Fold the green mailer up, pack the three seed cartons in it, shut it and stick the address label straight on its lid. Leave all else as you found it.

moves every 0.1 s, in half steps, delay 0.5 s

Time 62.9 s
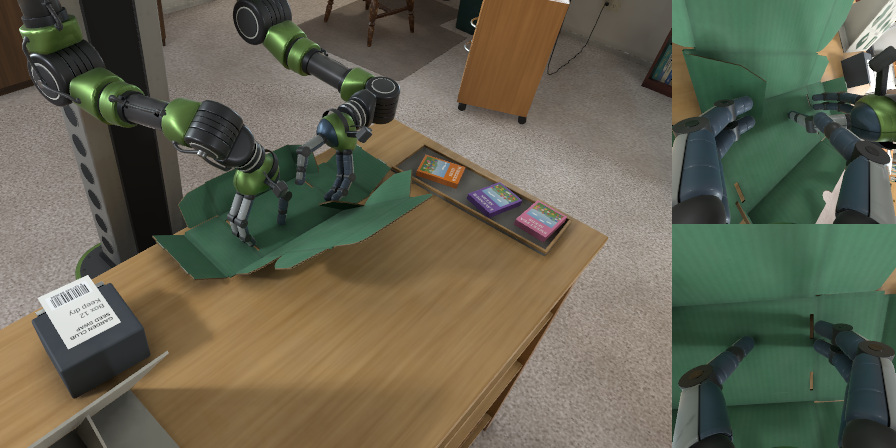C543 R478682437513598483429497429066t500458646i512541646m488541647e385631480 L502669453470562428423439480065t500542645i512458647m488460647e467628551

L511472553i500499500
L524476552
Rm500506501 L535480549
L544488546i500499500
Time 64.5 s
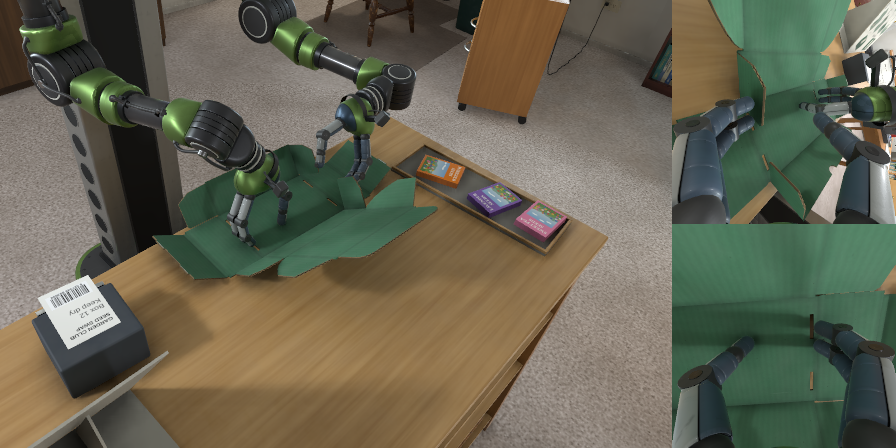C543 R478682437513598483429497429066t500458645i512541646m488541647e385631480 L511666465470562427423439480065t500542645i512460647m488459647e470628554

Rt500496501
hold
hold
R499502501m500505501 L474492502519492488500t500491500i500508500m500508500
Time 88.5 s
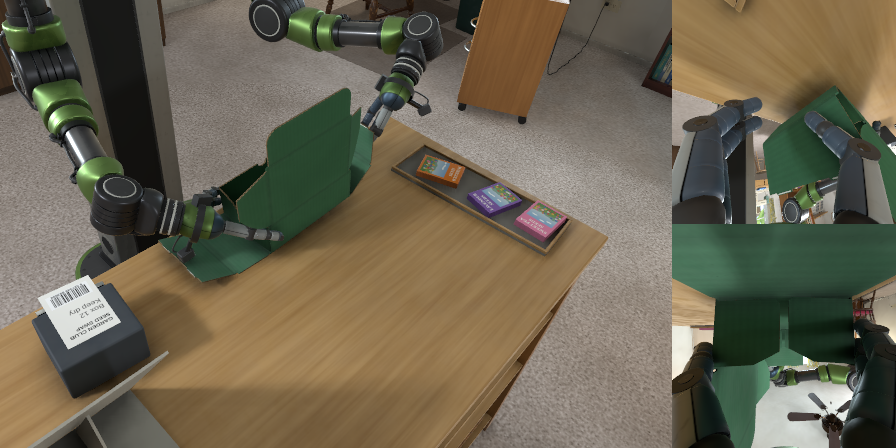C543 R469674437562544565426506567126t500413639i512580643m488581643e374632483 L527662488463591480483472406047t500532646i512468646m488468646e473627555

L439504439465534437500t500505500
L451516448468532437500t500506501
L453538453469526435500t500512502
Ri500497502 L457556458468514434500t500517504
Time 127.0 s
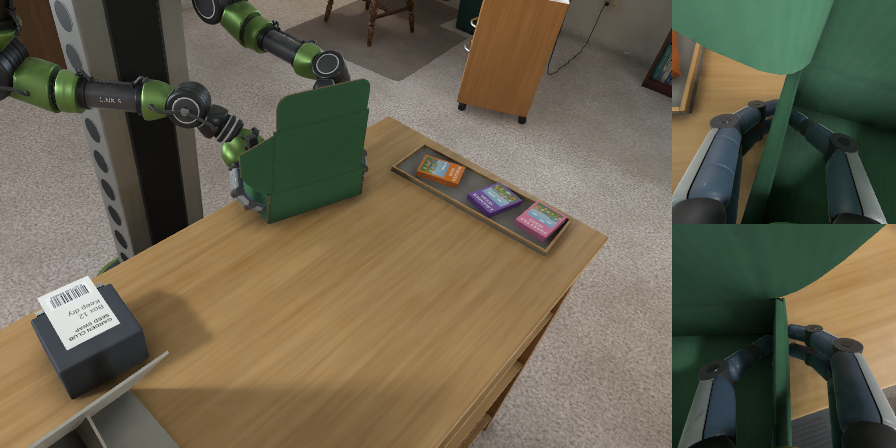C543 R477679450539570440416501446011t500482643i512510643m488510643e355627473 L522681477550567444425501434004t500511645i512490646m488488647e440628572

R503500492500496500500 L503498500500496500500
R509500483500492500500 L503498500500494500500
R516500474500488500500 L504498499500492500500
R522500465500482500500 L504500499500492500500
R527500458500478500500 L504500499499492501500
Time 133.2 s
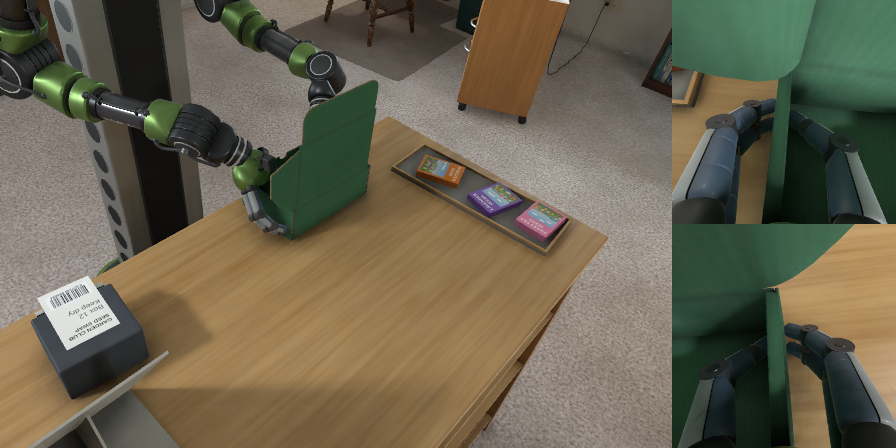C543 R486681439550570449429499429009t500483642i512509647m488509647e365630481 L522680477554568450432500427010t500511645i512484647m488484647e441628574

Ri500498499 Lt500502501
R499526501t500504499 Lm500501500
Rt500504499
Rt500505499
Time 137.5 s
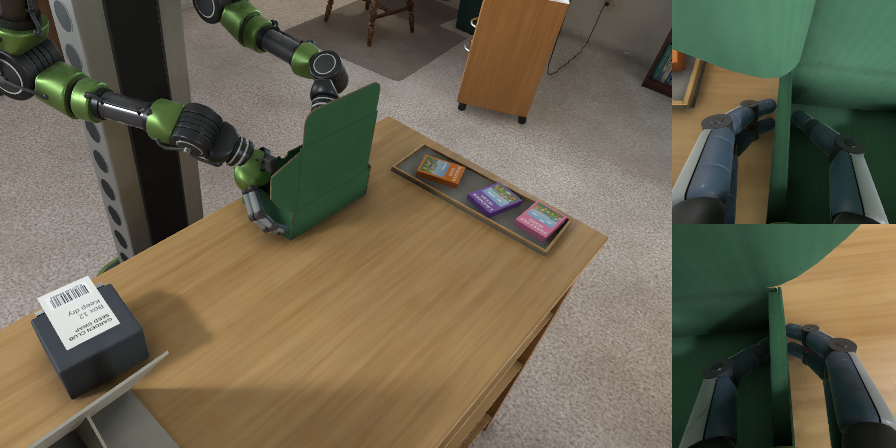C543 R486682440549571449429498430004t500487642i512509646m488509646e366630481 L522680477552568448429500429017t500517646i512483647m488483647e441628573

Rt500486501i500523498m500519498 L503504503497502500500t500494500m500505500
R497520497490504495500t500473503i500535498m500531499 L503510503t500494500i500501500m500500499
R497512497493502496500t500459503i500536501m500536501 L501516501t500496500i500499500m500499500
R499504496494500497500t500469503i500527502m500529502 L503520500t500495497i500504498m500505498
R497494497497498497500 L503524500t500492495i500508497m500509497
R497484500497498497500 L501524501t500488493i500511496m500511496
R494474505t500498500
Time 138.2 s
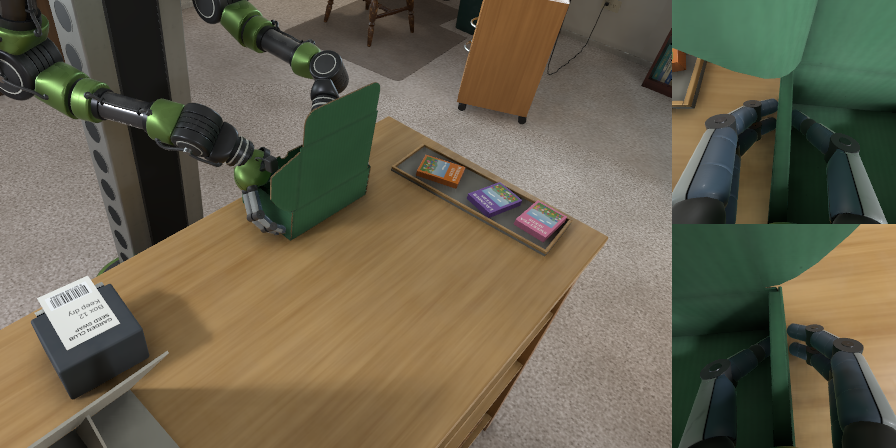C543 R486682440549572450429499429014t500485641i512516644m488516644e366630481 L523680478552568448429500429009t500512646i512486647m488486647e441628573

R491460511 L501522501
R487448518
R480430522
R475416523504502499500
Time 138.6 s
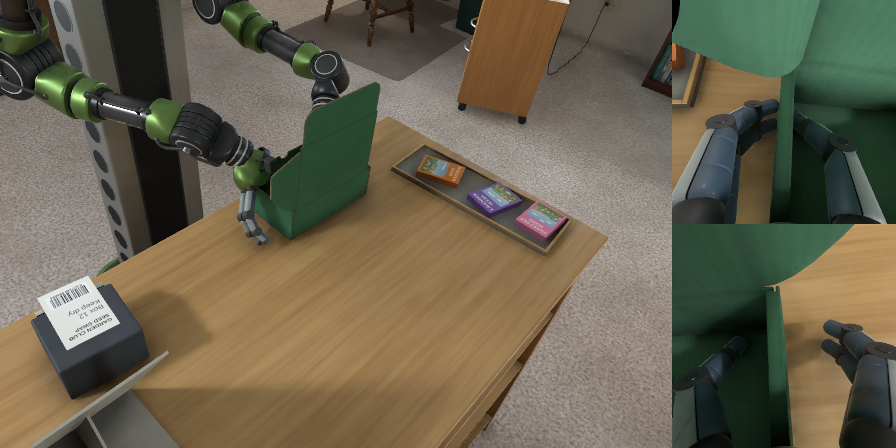C543 R486682439548573450429498430088t500447646i512552646m488551647e366630481 L523681478551569448429499429006t500510645i512487646m488487646e441628572

R480416508521512494500
R485428487543524490500
R478450463557536488500
R465468445567542489500
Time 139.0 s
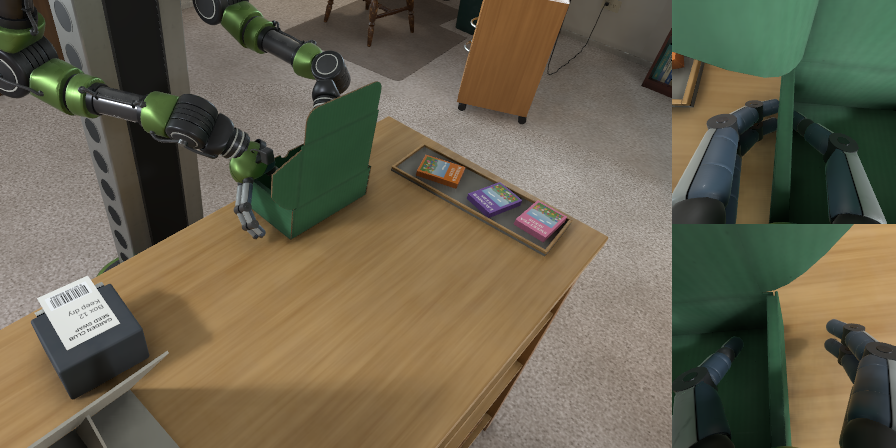C543 R484676441549571450430499429091t500445646i512554647m488553647e363629482 L523681478550569449429499429004t500510645i512488646m488488646e441628572

R442492436568546494500
R429510430567550498500
R424528428566552501500
R430542426568550502500
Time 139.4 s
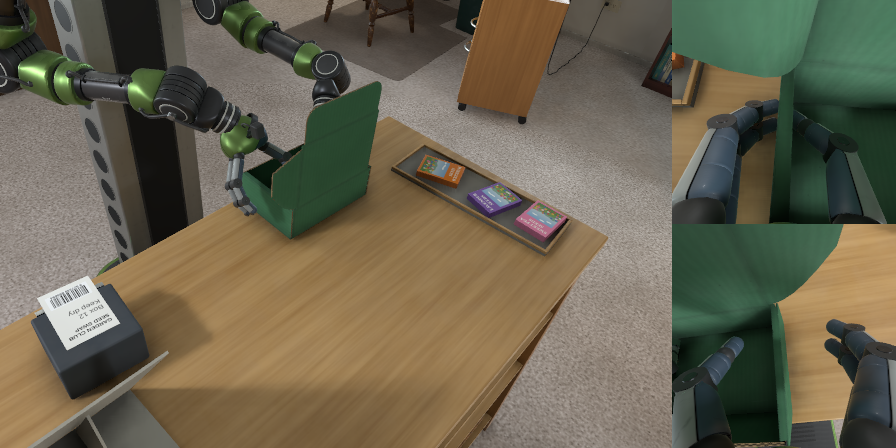C543 R480663442548576456425509434091t500445646i512554647m488553647e360628485 L523681478550569449429499429004t500510645i512488646m488488646e441628572

R454550422571546499500
R486552415572542495500
R535540406571532488500
R578522402568522482500
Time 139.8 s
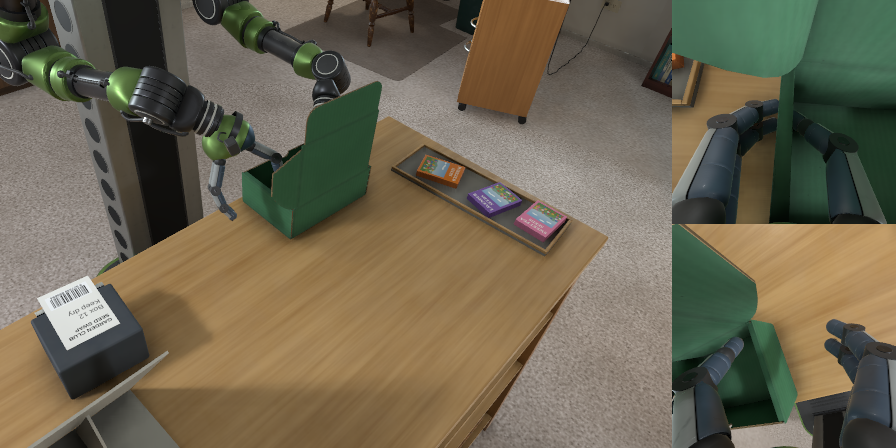C543 R473662434544585472414529457091t500445646i512554647m488553647e363628491 L523681478550569448429499429004t500510645i512488646m488488646e441628572

R614498409563510479500
R635478422559502478500
R646456439556494478500
R650442458556490478500
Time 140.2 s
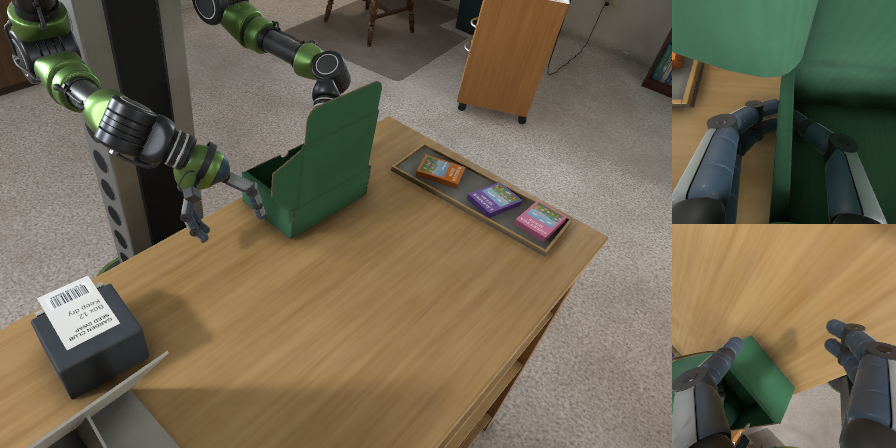C543 R464668424540592494408539493091t500445646i512554647m488553647e373630492 L523681478550569448429499429004t500510645i512488646m488488646e441628572

R643430480563486479500
R630426498570484481500
R599430514575484484500
R564438525580484488500
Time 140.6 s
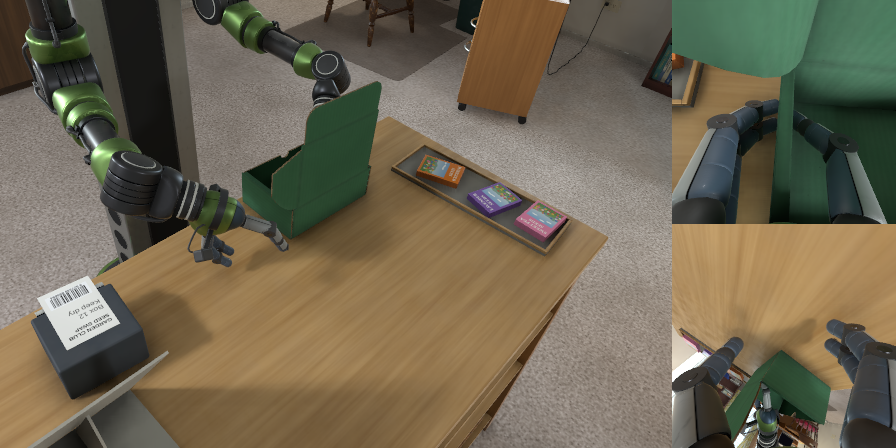C543 R481670409550583525414547518091t500445646i512554647m488553647e392632467 L523681478550569449429499429004t500510645i512488646m488488646e441628572

R523452528581486492500
R488464528582488494500
R457476524584488495500
R440484521579490497500
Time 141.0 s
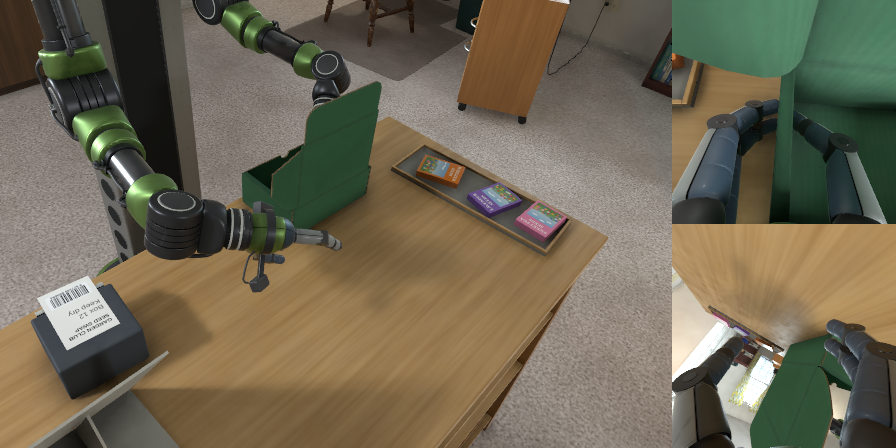C543 R500661406555567550417549526091t500445646i512554647m488553647e404629452 L523681478550569449429499429004t500510645i512488646m488488646e441628572

R449490513559492499500
R467496509535496500500
hold
R497500503
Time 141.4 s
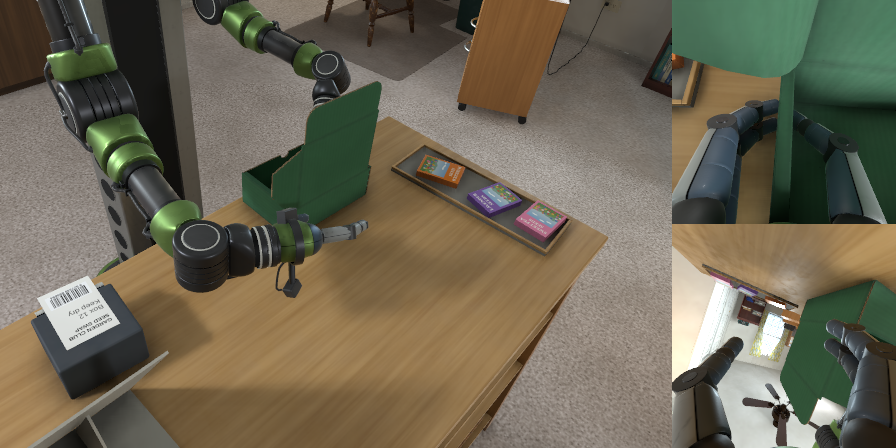C543 R507652411553537577417539539091t500445646i512554647m488553647e412624442 L523681478550569449429499429004t500510645i512488646m488488646e441628572

hold
hold
hold
hold
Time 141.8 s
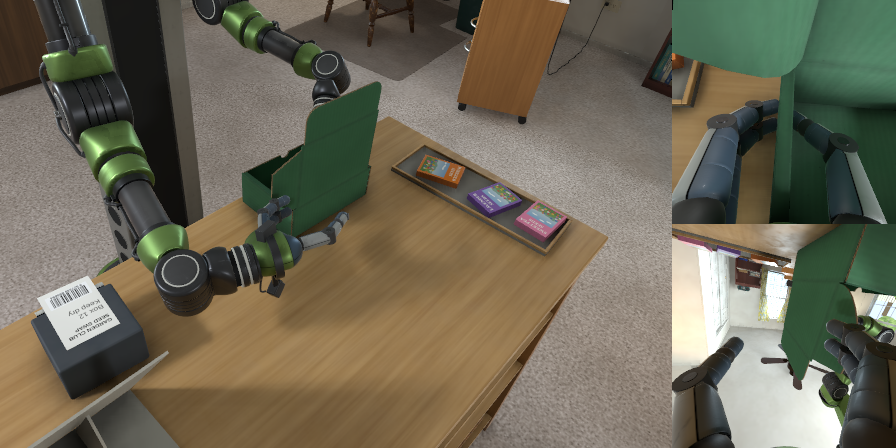C543 R499649413550507587415525547091t500445646i512554647m488553647e410624441 L523681478550569449429499429004t500510645i512488646m488488646e441628572

R504500502
R507502502
hold
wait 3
R490502518t500504500i500495500m500495500
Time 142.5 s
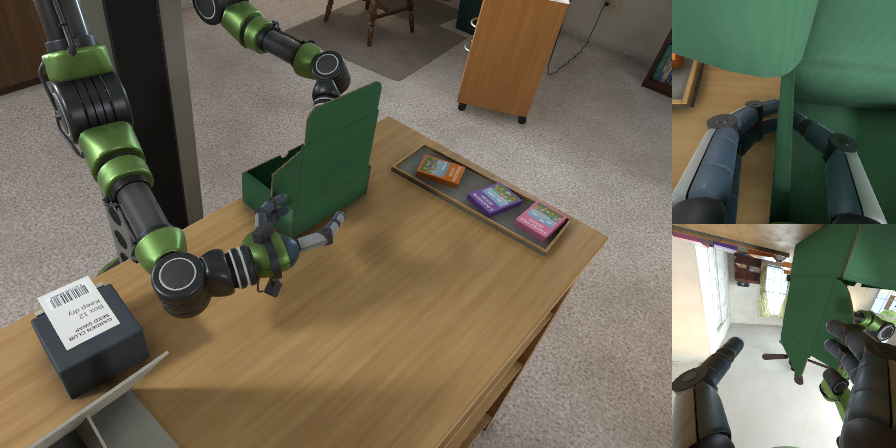C543 R498649413549505587415524547091t500445646i512554647m488553647e410624441 L523681478550569449429499429004t500510645i512488646m488488646e441628572

R475502535
R458504548500504500500t500505500i500495500m500495500
R448504552500506500500t500505500i500495500m500495500
R445508555500510500500t500505500i500495500m500495500
R446512559500512500500t500505500i500495500m500495500
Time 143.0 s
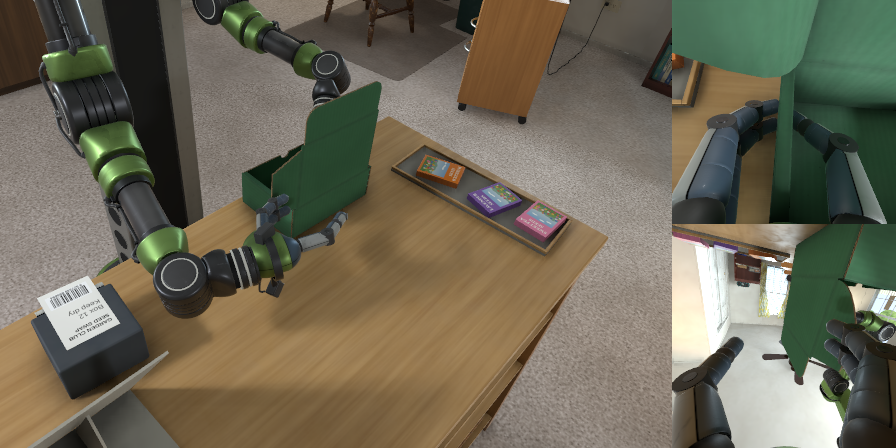C543 R499649413549505587415524547091t500445646i512554647m488553647e410624441 L523681478550569449429499429004t500510645i512488646m488488646e441628572

R453516564500514500500t500505500i500495500m500495500
R464516564500514500500t500505500i500495500m500495500
R478510562500516500500t500505500i500495500m500495500
R494502555500518500500t500505500i500495500m500495500
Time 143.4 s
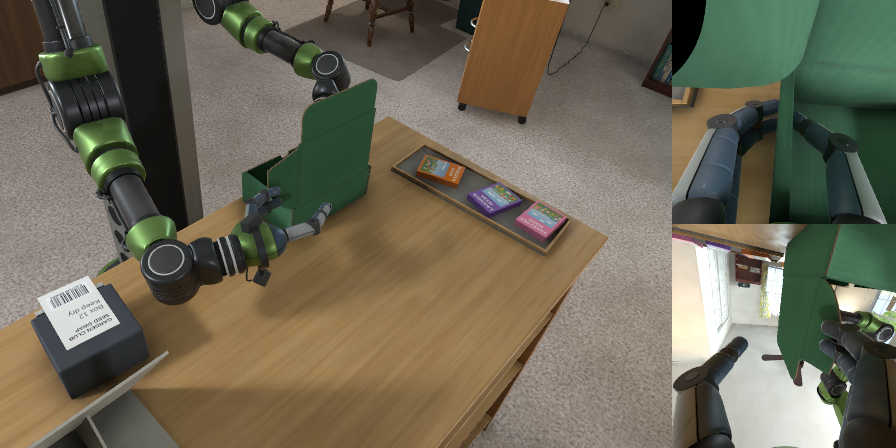C543 R492650420551505586416524549079t500451646i512548647m488546647e405628448 L523681478550569449429499429004t500510645i512488646m488488646e441628572

R508496550500522500500t500505500i500495500m500495500
R521492543501524499500t500505500i500495500m500495500
R530490538501522499500t500505500i500495501m500496501
R534492531500520500500t500505500i500495501m500496501
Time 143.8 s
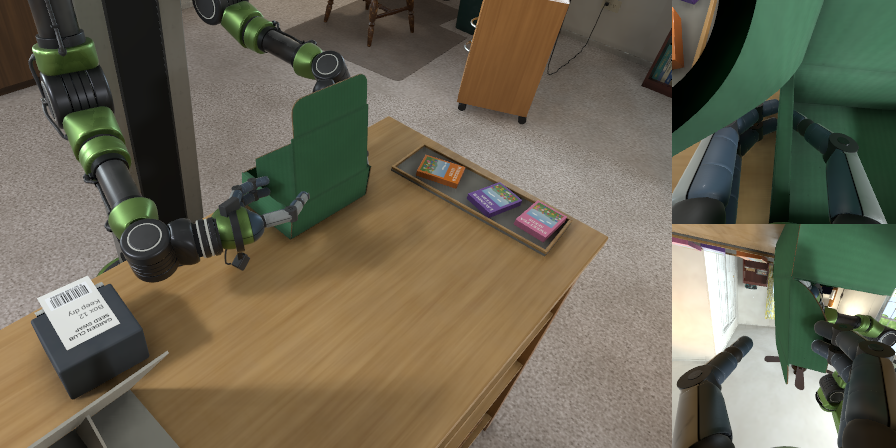C543 R485652429557506582420524554065t500457646i512540646m488538646e396632461 L523681478550569449429499429004t500510645i512488646m488488646e441628572

R532496525t500505500i500495500m500496501
R528500521t500505500i500494500m500495500
R523504519t500505500i500494500m500494500
R523504519t500505500m500494500
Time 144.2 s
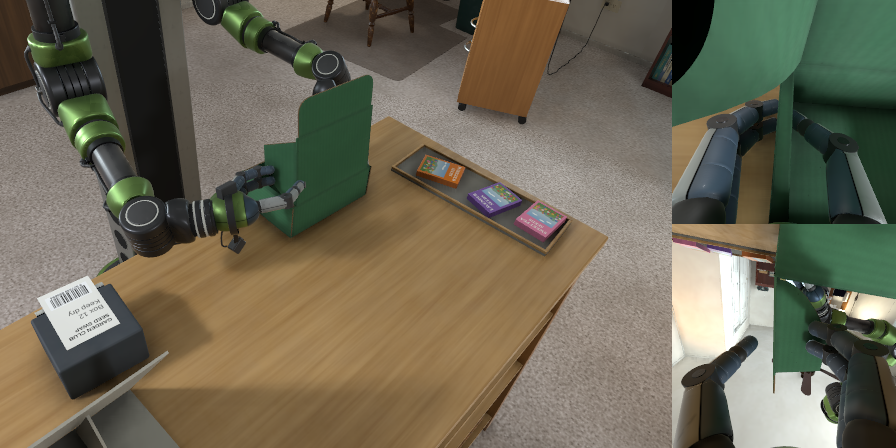C543 R486651436566505575426525563053t500462646i512534646m488531646e389633472 L523681478550569448429499430004t500510645i512488646m488488646e441628572

R525504518t500506500i500494500m500494500
R524506516t500506500i500494500m500494500
R524506513t500506500i500499500m500494500
R522506512t500506500m500494500
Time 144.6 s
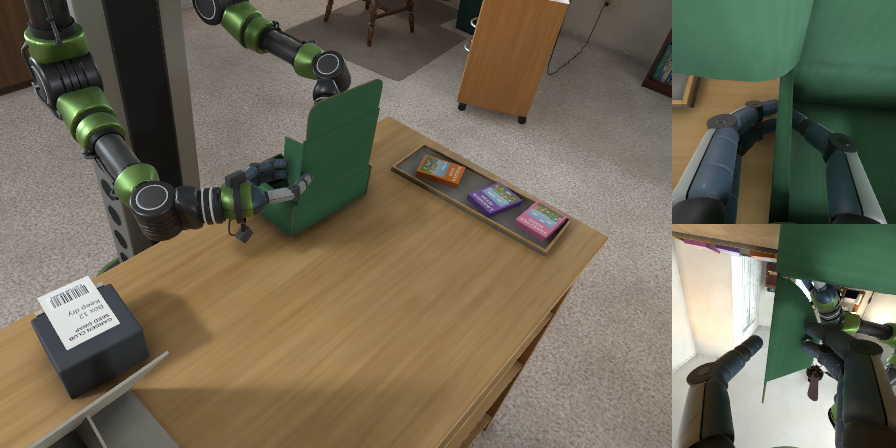C543 R491650440571506571430525568041t500469646i512529647m488525647e386633477 L523681478550569448429499430004t500510645i512488646m488488646e441628572

R522504509t500501500m500497500
R521506508t500505498i500494498m500496498
R521506505
R520506503t500506499i500493499m500496499
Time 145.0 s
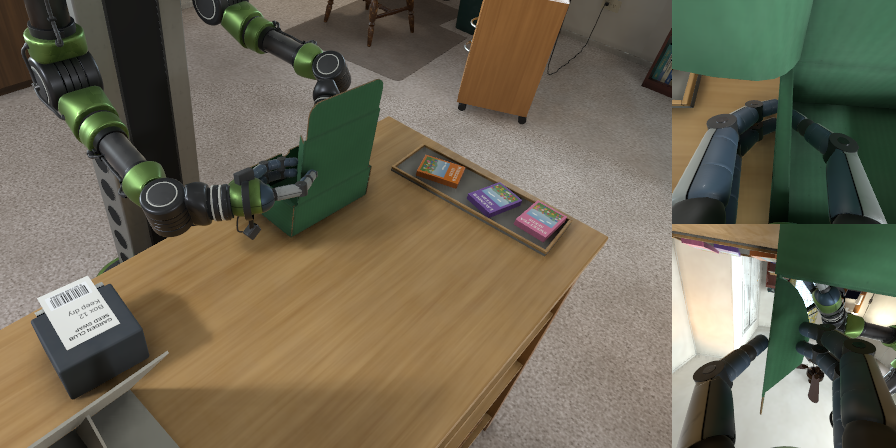C543 R494651442571506570431525568029t500475646i512524647m488519647e386633476 L523681478550569448429499430004t500510645i512488646m488488646e441628572

R518502502t500504499
R516500499t500504499m500497500
R513500499t500504499i500496500m500495499
R510500496t500505499i500495499
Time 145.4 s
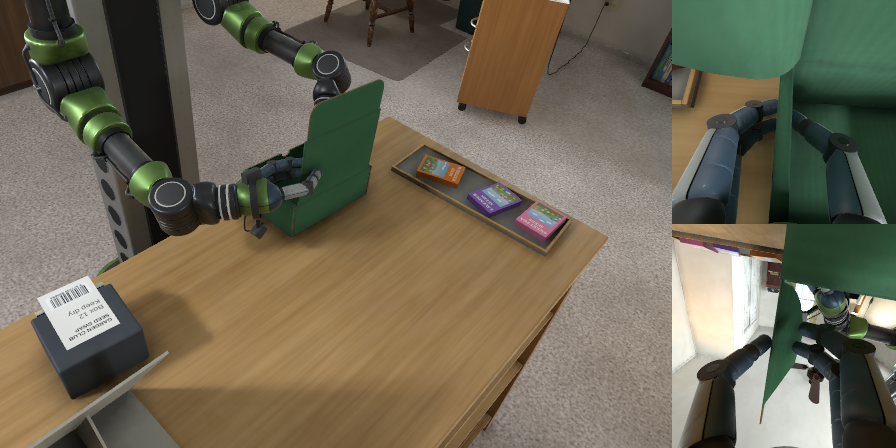C543 R496651443571506570431525568023t500479645i512522646m488515646e386633476 L523681478550569448429499430004t500510645i512488646m488488646e441628572

Rt500505499i500494499m500495499
Rt500506498i500494498m500495498
Rt500506498i500493498m500494498
R503500500t500506498i500493498m500494498
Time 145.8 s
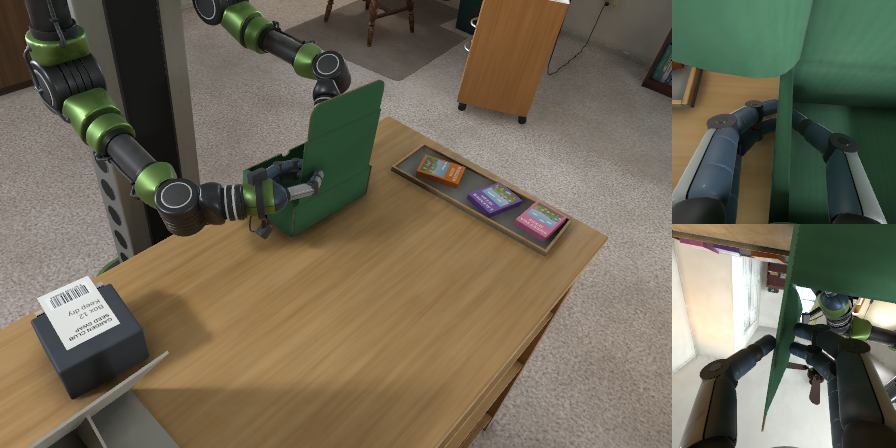C543 R499652444571506570431525568015t500483644i512518646m488512646e387633475 L523681478550569448429499430004t500510645i512488646m488488646e441628572

Rt500506498i500493498
Rt500507498i500492498m500494498
Rt500508497i500491497m500493498
Rt500509497
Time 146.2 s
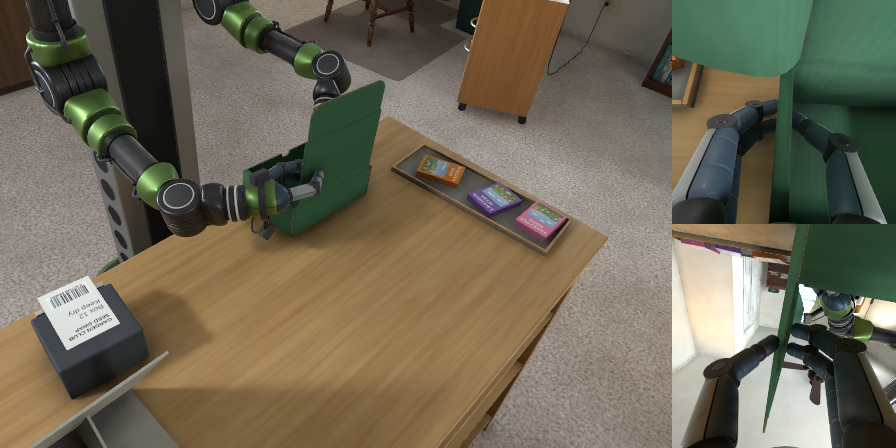C543 R499652443571506570431525568006t500488643i512514645m488508645e388633474 L523681478550569448429499430004t500510645i512488646m488488646e441628572

Rt500510496i500490496m500491497
Rt500511495i500489496m500491496
Rt500512495i500488496m500490496
Ri500487495m500489495
R501500501t500510496i500490497m500492497
R497502506t500503499i500497499m500497499
R491504508t500499500i500501500m500501500
R490504507t500498500i500503500m500502500
R489504502t500497500i500504500m500504500
R485504495t500497500i500505500m500504500
R481504488t500486500i500513500m500519500
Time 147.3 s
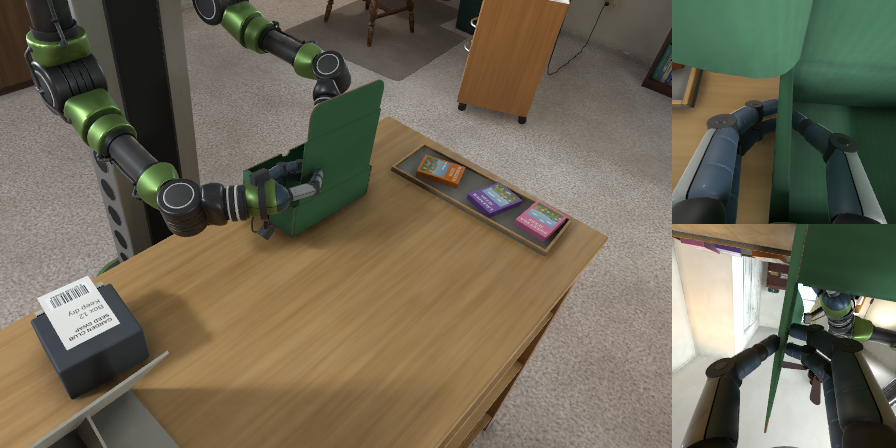C543 R499652443571506570431524568004t500489643i512513646m488507645e388633474 L523681478550569448429499430004t500510645i512488646m488488646e441628572

R472504479t500475500i500520501m500527500
R467504474t500474500i500518501m500531499
R463504469t500488501i500515500m500515500
R460504466t500499501i500510500m500503501
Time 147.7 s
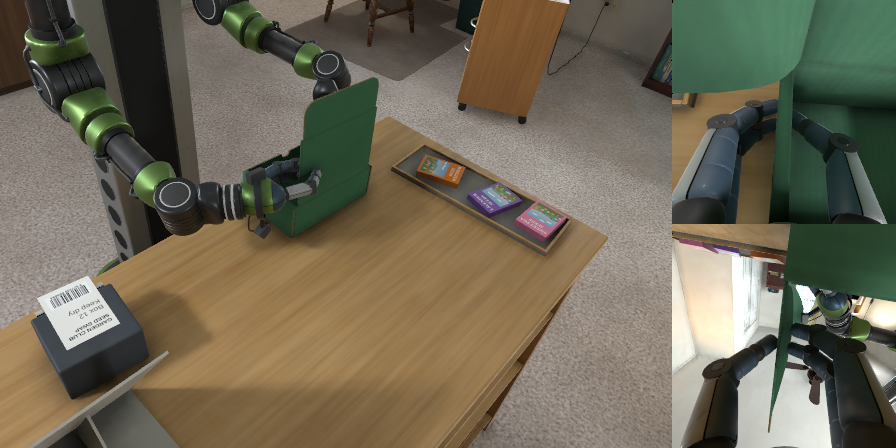C543 R497652444571506570431525568012t500484644i512516646m488510646e386633475 L523681478550569448429499430004t500510645i512488646m488488646e441628572

R459504465i500504500
R456504462i500499500
R453502456i500495500m500498500
R452502452
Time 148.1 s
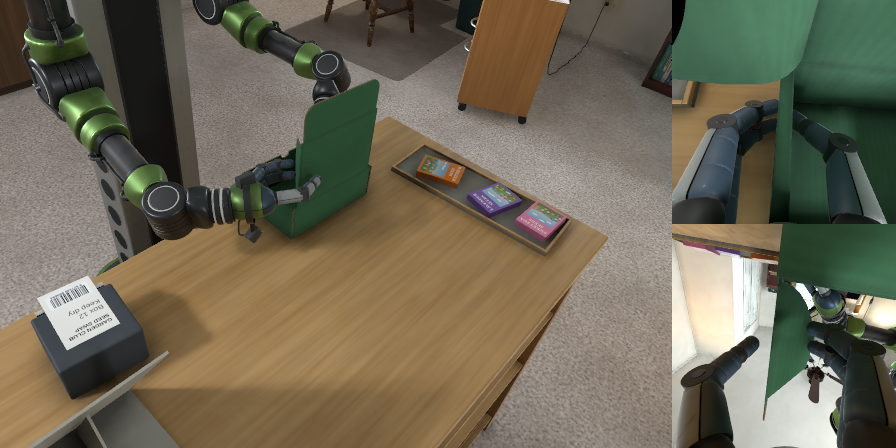C543 R493652441571506570431525568059t500460645i512535647m488538646e386633476 L523681478550569449429499429004t500510645i512488646m488488646e441628572

R463500464
hold
R492500491
hold
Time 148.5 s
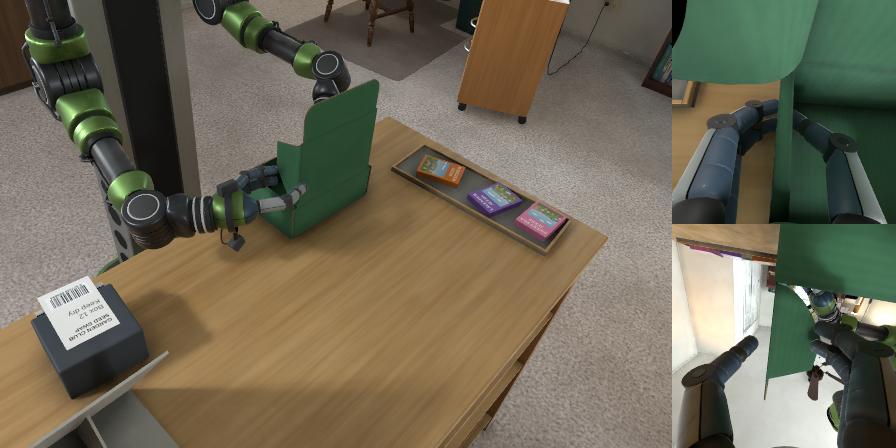C543 R486653436571506570431525568059t500462646i512540647m488537647e386633476 L523681478550569449429499429004t500510645i512488646m488488646e441628572

hold
hold
hold
hold
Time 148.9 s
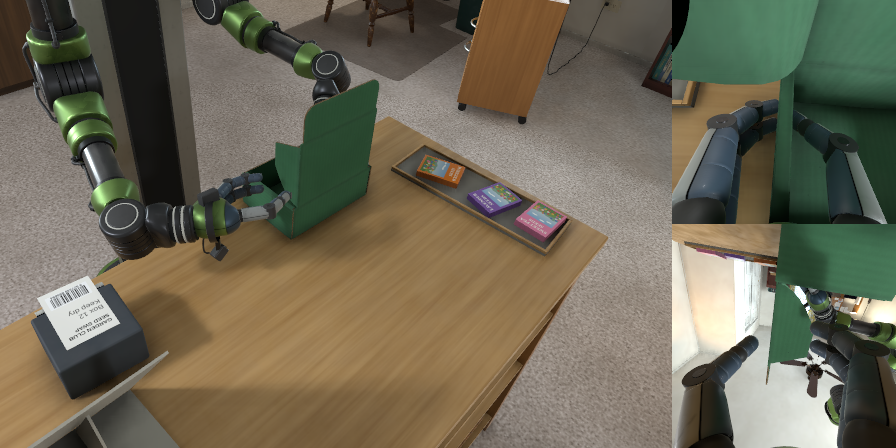C543 R480653430571505570431525568057t500462646i512536647m488536647e387633475 L523681478550569449429499429004t500510645i512488646m488488646e441628572

R514522498479508506500t500508500i500492500m500492500 L500518500t500494498i500505499m500505499
R524540494457514516500t500512500i500488500m500488500 L500514500497500497500t500500499i500501500m500501500
R529554492436518522500t500512500i500488500m500488500 L500508500499500499500t500502500i500499500m500499500
R521556491427518525500t500505500i500496500m500496500 L499502499499500499500t500503500i500497500m500497500
R507548496421512525500t500506498i500495499m500495499 L494496503t500503500i500496500m500496500
R494536503420506523500t500504500i500497500m500497500 L491490508t500509500i500492500m500492500
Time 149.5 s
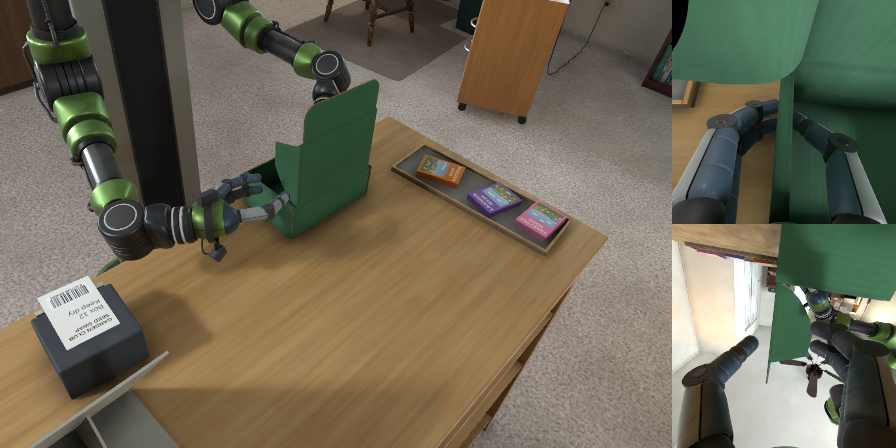C543 R480653430571507570431525568054t500464646i512535647m488535647e387633475 L523681478550569449429499429005t500510645i512488646m488488646e441628572

R474520519421498525500t500505499i500496499m500496499 L485482514t500517500i500484500m500484500
R459506536423488526500t500511497i500492498m500491498 L480472519t500524501i500477500m500477500
R443494556426478529500t500501500i500499500m500499500 L475460523t500527500i500473500m500473500
R433484574430470530500t500506498i500494499m500495499 L472450526t500523500i500478500m500478500
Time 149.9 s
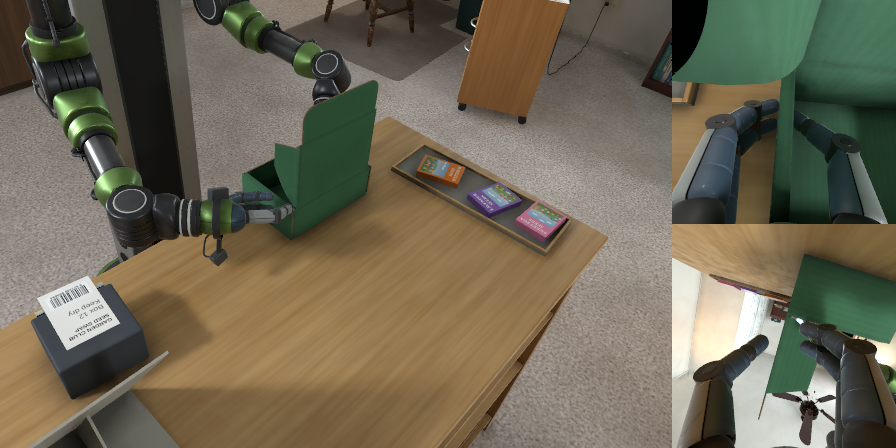C543 R484662428574537556433540562033t500475645i512525647m488525647e384633479 L523681478550571450430500429010t500513645i512485646m488485646e441628572

R430480583431464532500t500496502i500501501m500502501 L471436527
R432480586434460532500t500503500i500498500m500497500 L471424533503500500500
R448482579434460529500t500496502i500502501m500502501 L479412550520498498500
R464484567433460525500 L494410569538494494500
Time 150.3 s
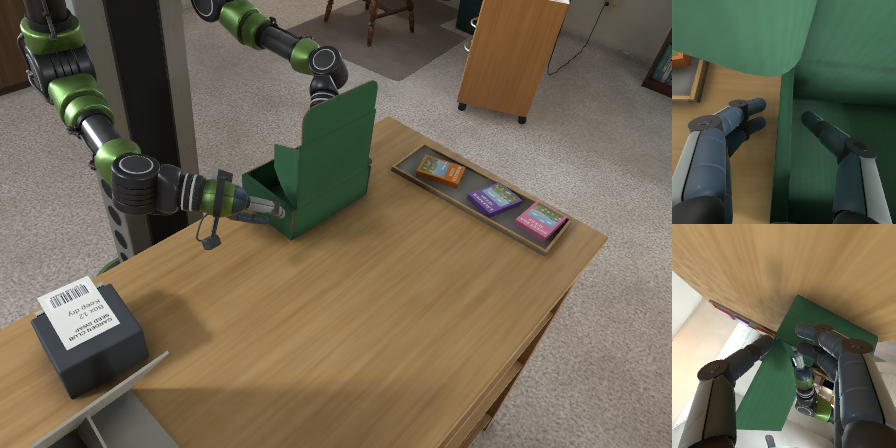C543 R480666432565566537425552540018t500483643i512519645m488518645e378631487 L520678480551569449429499429055t500536646i512464647m488464647e438627575

R484484550430460516500 L530436579554486496500
R502484537428460511500 L567474580558476500500
R516484526426462503500 L603520565551472507500
R525484515426462501500 L620552549541472514500
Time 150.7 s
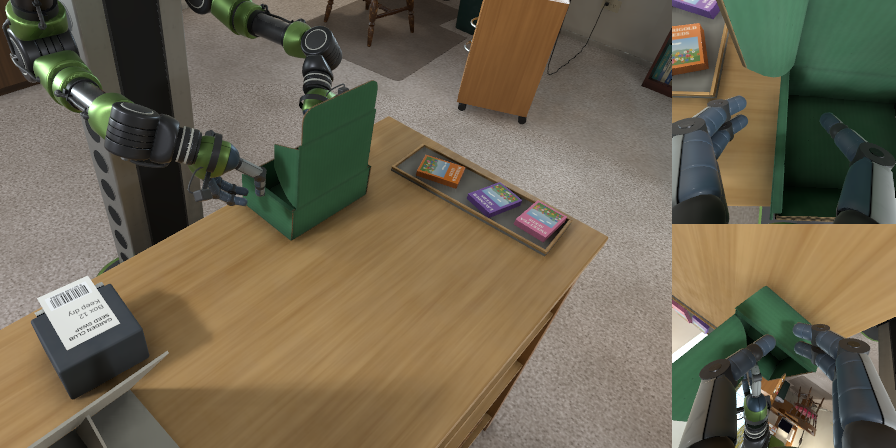C543 R469663444547586520412547506018t500483644i512518646m488518646e367628495 L516667485551570450429501429082t500550645i512451647m488451647e432624579

R524482508426462501500 L631572531526474519500
R517480501426460501500 L634576517516478523500
R500478492426462506500 L638570507505478528500
R484478483427462513500 L640554497493478534500
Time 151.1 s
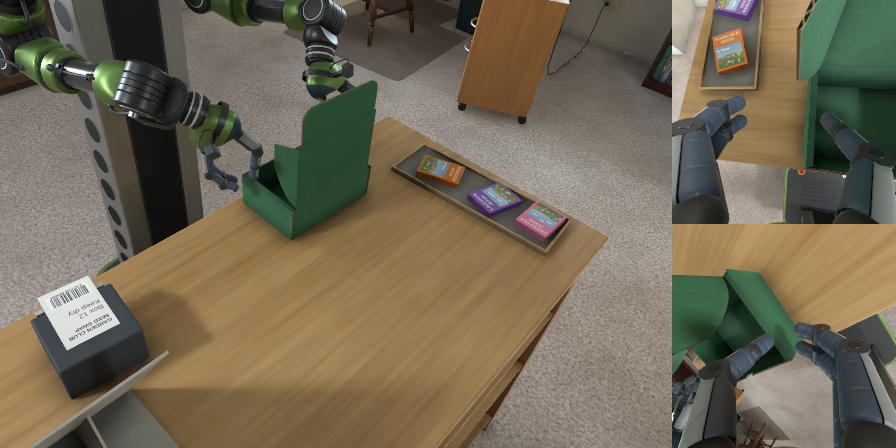C543 R467661450538592494411535472023t500479645i512519646m488520646e357626492 L523661497554580474435521427082t500550645i512451647m488451647e436626575

R460478469429466523500 L635520477480476538500
R445478462434470529500 L628482461472474540500
R450484467453480525500 L623448458482470539500
L616428465499470537500
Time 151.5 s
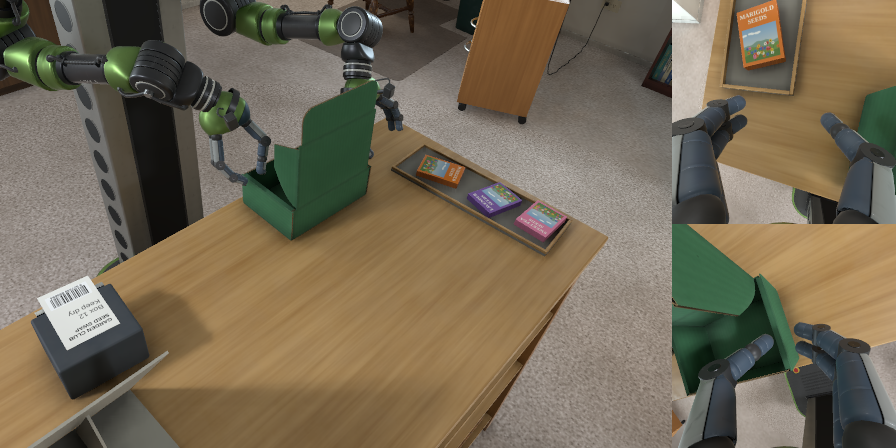C543 R470659450541586470418521446023t500479645i512519646m488520646e353625487 L540671501549587489442523422082t500550645i512451647m488451647e447631564

R485496492488496508500 L584438478508478526500
L550458489
L519482496504494507500
R496498501
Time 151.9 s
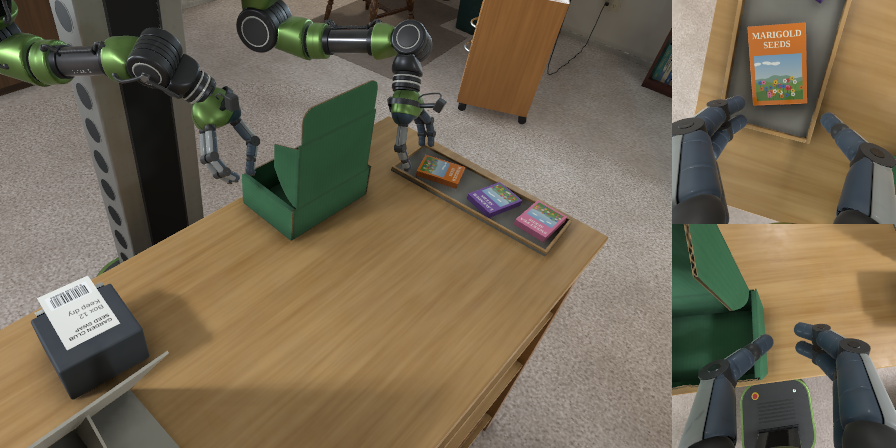C543 R465655445540575448429489430023t500479645i512519646m488520646e349623485 L560675497532594486449505414082t500550645i512451647m488451647e468633552

hold
hold
hold
hold
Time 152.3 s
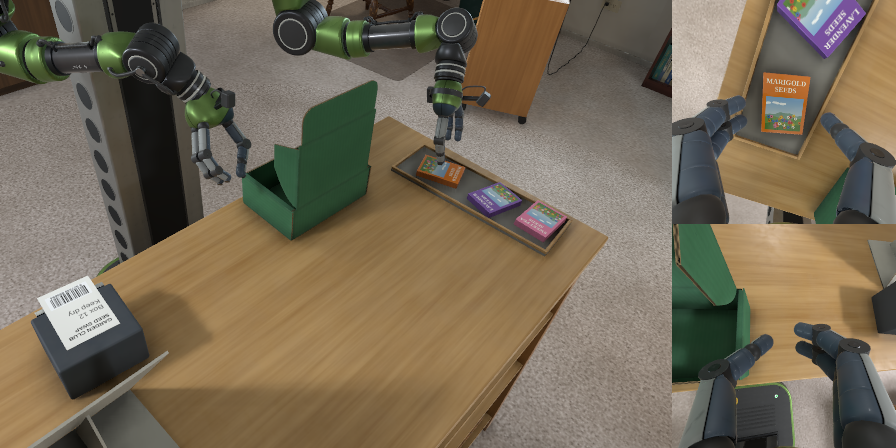C543 R463654443538573443432480429023t500479645i512519646m488520646e347623485 L573666494520598491459500409082t500550645i512451647m488451647e489629545

R497500500
R494500500 L499500499
hold
hold
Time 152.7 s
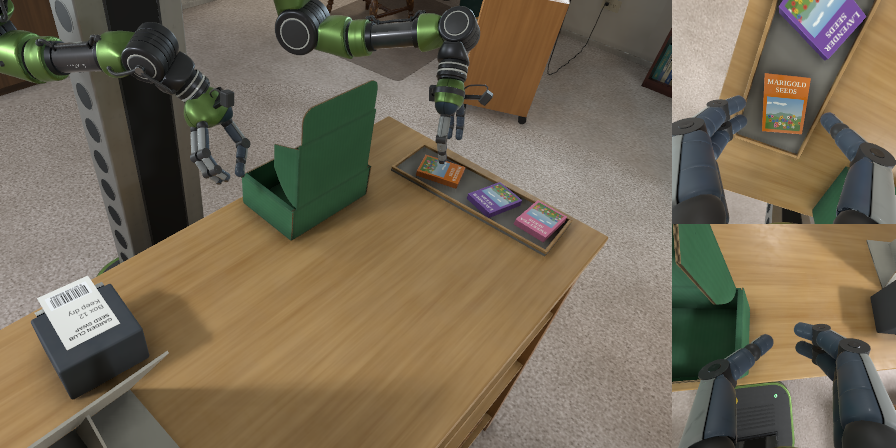C543 R462654443537573443432480429023t500479645i512519646m488520646e347623485 L573666494519598492460500408082t500550645i512451647m488451647e490628544

hold
hold
L493534501500502500500
L490568501
